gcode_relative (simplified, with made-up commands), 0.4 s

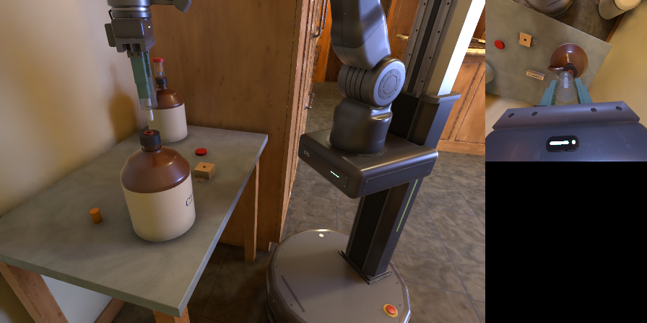R 603 -38 327, 0 0 -100, 24 97 0, 35. Camera 631 510 460, -34 -80 -50, -92 39 0

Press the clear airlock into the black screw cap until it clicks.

G91 G1 X6.4 Y7.9 Z-8.4 A-0.2 B0.3 C9.7 S19.7
